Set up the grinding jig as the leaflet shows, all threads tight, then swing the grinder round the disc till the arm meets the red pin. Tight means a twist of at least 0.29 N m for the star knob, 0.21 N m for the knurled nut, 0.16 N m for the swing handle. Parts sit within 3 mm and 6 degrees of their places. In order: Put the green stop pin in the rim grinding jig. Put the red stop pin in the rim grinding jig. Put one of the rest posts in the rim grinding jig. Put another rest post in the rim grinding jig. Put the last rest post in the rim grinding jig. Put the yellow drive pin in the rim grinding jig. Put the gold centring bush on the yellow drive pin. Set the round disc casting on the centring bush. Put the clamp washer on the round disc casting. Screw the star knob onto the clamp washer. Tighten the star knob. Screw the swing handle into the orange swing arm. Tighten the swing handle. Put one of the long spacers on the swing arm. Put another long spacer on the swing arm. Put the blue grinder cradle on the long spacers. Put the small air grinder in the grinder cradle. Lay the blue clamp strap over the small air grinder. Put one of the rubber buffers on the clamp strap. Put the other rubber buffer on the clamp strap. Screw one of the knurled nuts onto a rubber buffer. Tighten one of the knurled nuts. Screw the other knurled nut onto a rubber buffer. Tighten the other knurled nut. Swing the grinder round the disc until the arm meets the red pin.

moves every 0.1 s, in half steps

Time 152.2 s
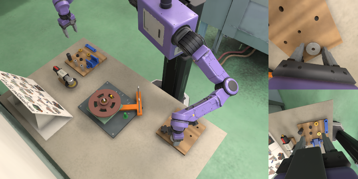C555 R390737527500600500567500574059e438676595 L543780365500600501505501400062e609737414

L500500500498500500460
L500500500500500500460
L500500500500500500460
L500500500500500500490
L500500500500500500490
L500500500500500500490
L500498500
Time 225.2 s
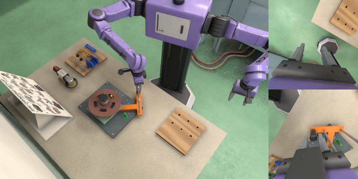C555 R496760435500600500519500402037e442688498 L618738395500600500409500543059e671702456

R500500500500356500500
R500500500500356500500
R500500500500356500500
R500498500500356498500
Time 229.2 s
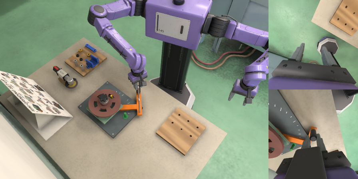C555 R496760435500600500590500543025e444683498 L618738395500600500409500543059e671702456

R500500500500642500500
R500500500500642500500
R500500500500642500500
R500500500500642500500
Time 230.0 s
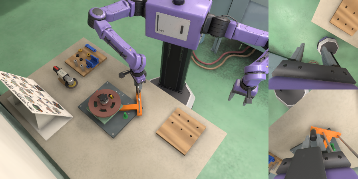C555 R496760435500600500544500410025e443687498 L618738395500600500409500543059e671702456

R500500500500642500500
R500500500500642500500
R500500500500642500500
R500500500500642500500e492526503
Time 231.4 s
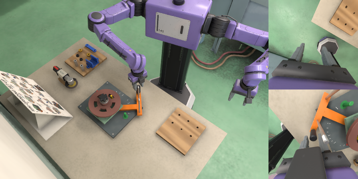C555 R496760435500600500419500442036e441693498 L618738395500600500409500543059e671702456

R500500500500376500500
R498498500500362500500
R500498500500360500500
R500498500500360500500
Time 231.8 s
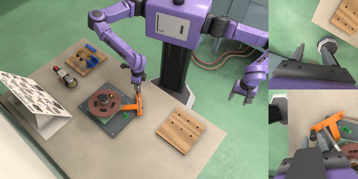C555 R496760435500600500480500402036e442690498 L618738395500600500409500543059e671702456

R500500500500360500500
R500500500500360500500
R500500500500360500500
R500500502500358498500
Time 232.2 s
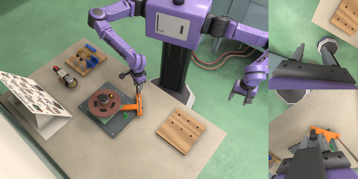C555 R496760435500600500550500413036e443687497 L618738395500600500409500543059e671702456

R500500502500358500500
R500500500500360500500
R500500500500360500500
R498498500500360500500
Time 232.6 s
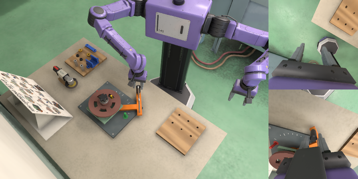C555 R496760435500600500599500487036e444684497 L618738395500600500409500543059e671702456

R500498500500360498500
R500500502500360500500
R500500500500360500500
R500500500500358500500
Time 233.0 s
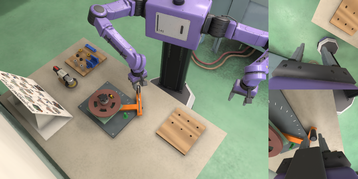C555 R496760435500600500577500564036e444682498 L618738395500600500409500543059e671702456

R500500500500360500500
R500500500500360500500
R500498500500360500500
R500498500500360500500
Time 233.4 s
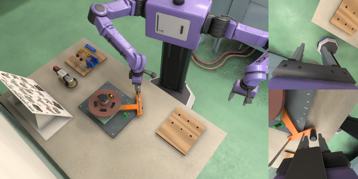C555 R496760435500600500515500599036e445680497 L618738395500600500409500543059e671702456

R498500500500360500500
R498500500500360500500
R500500500502358500500
R500500500500366500500
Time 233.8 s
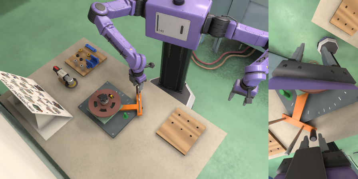C555 R496760435500600500430500572036e446679498 L618738395500600500409500543059e671702456

R500500500500404500500
R500500500500450500500
hold
hold
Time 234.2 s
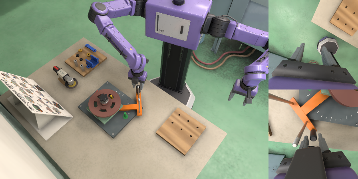C555 R496760435500600500407500537036e446678497 L618738395500600500409500543059e671702456

hold
R500500500500548500464
R500500500500596500500
R500500500500636500500
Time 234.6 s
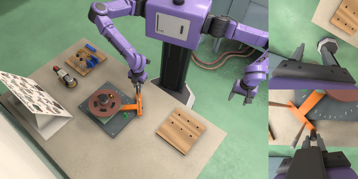C555 R496760435500600500417500556025e446679497 L618738395500600500409500543059e671702456

R500500500500648500500
R500500500500650500500
R500500500500650500500
R500500500500650500500
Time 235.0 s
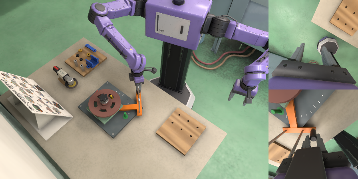C555 R496760435500600500489500599025e445680497 L618738395500600500409500543059e671702456

R500500500500650500500
R500500500500650500500
R500500500500650500500
R500500500500650500500e492516501
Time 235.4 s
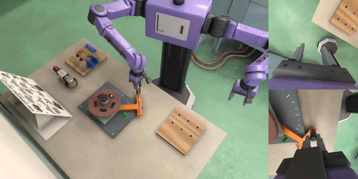C555 R496760435500600500568500573025e445681497 L618738395500600500409500543059e671702456

R500500500500650500500
R498500500500650500500
R500500500500652500500
R498500500500652500500
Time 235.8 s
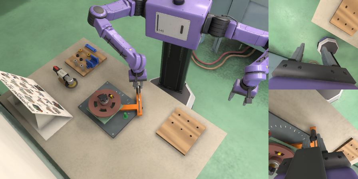C555 R496760435500600500600500506026e443684498 L618738395500600500409500543059e671702456

R498500500500652500500
R500500500500652500500
R498500500500652500500
R498500500500652500500
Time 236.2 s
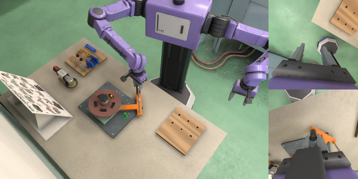C555 R496760435500600500560500420025e443686498 L618738395500600500409500542059e671702456

R498500500500652500500
R498500502502652500500
R500500502502644500500
R500500502502604500500
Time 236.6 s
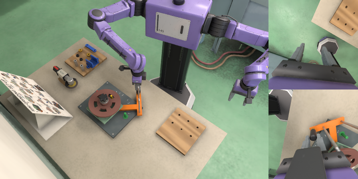C555 R496760435500600500478500402025e442689498 L618738394500600500409500543059e671702456

R500500502500556500500
hold
hold
hold
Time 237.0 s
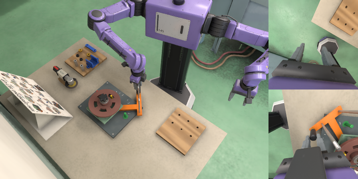C555 R496760435500600500456500410025e442690498 L618738394500600500409500543059e671702456

R500500502500502500510
hold
R500500500
hold
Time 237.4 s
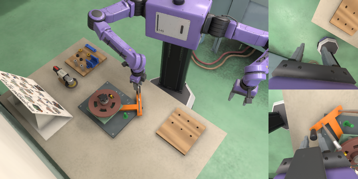C555 R496760435500600500455500411035e442690498 L618738395500600500410500543059e671702456

R498498500
R490486505502500502500
R475472514502500504500
R443468532505500508500
R409472551505500512500
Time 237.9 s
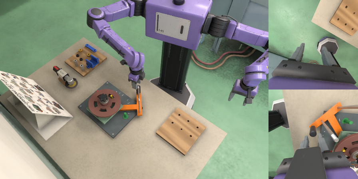C555 R493757436499600501455500411035e440688500 L618738394500600500409500543059e671702456

R378482566508500515500
R361488578510500519500
R355494582512500521500
R353498583512500521500
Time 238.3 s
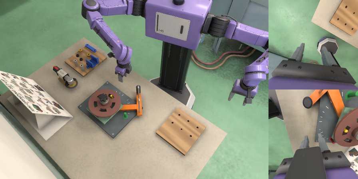C555 R471754449489599505455500411035e432684515 L618738395500600500409500543059e671702456

R353502583512500521500
R351504583510500521500
R351506583512500523500
R351506583512500523500
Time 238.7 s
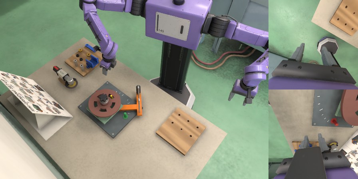C555 R446755463478597511455500411035e427683533 L618738395500600500409500543059e671702456

R351510583512502523500
R353512583510502521500e491530589
R355516580510500521500
R363518578510500521500
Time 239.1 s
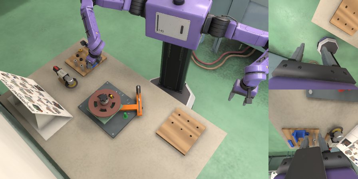C555 R424756475468593516455500411035e425687548 L618738395500600500409500543059e671702456

R384522566510500517500
R412522549507500513500
R445520530507500509500
R469516515
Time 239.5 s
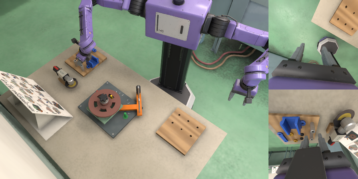C555 R405760486460589520455500411035e425692556 L618737395500600500409500543059e671702456

R487510507
hold
hold
hold
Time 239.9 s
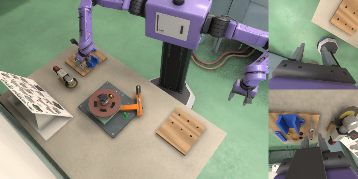C555 R403761487459588521455500411035e425692556 L618738395500600500409500543059e671702456

hold
R500500500
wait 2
R500522500
R498544500
R498564502
R498564500
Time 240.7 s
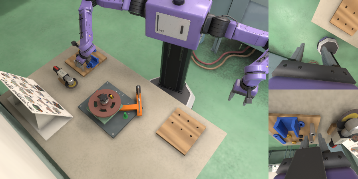C555 R403767487459588522455501411035e425693555 L618738395500600500409500543059e671702456

R500546500
hold
hold
hold
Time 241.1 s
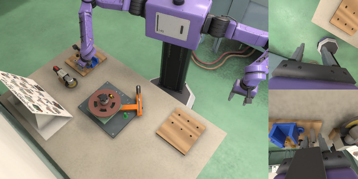C555 R403773487459588522455501411035e425694553 L618738395500600500409500543059e671702456

R502500502498500500465
hold
R500500500
hold
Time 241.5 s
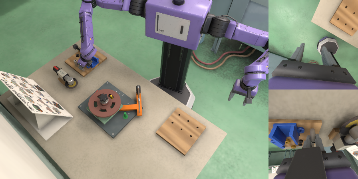C555 R403773487458589521455500411018e425694554 L618738395500600500409500543059e671702456

hold
R500500500
R500498500
R500486500
R502472500
R515460490
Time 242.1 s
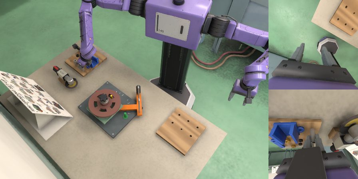C555 R403771487458589521455500411018e425694554 L618738395500600500409500543059e671702456

R534452477
R564444456
R589436439
R611432425
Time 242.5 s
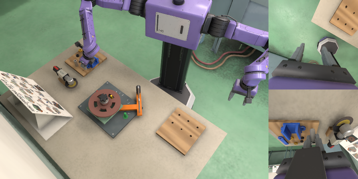C555 R412762481458588521455499411018e425689549 L618737395500600500409500543059e671702456

R621430418502500500500
R626432415
R628434413
R630438413
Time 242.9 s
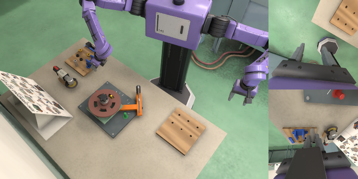C555 R432750467458588522455500411018e429679531 L618738395500600500409500543059e671702456

R630438411
R630440411
R632440411
R632442411
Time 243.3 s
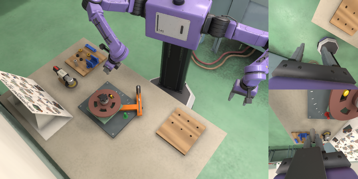C555 R454740452458588522455500411018e439672512 L618738395500600500409500543059e671702456

R632444411
R632446411
R632448411
R632452411
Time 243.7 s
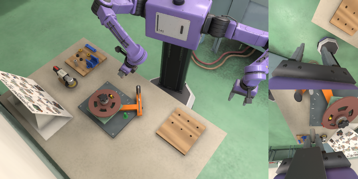C555 R473732439458588522455501411018e455668495 L618738395500600500409500543059e671702456

R626456413
R609468425
R587480439
R554494461
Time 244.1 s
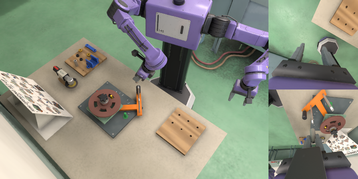C555 R496725424458588522454501411018e476668484 L618738394500600500409500543059e671702456

R530502477
hold
hold
hold
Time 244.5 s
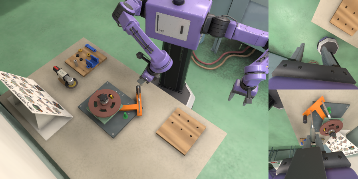C555 R499725421458588521455500411018e480669482 L618738395500600500410500543059e671702456

R500500500
hold
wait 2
R488508505
R479518510
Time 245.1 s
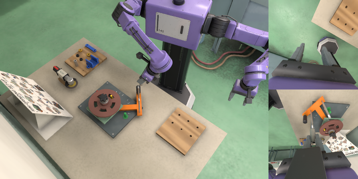C555 R499726421458588521455500411018e480669482 L618738395500600500409500543059e671702456

R475530512
R477536510
R486532505
R494526503
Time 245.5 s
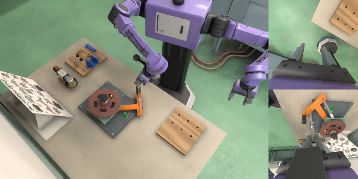C555 R495731423458588522455500411018e475671482 L618738395500600500409500543059e671702456

R498528500
R500538502
R500556502
R500568500
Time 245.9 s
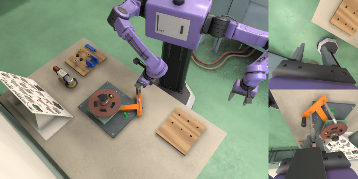C555 R495738423458588522455500411018e474675481 L618738395500600500409500543059e671702456

R500576500
R500578500
R500578500
R500580500
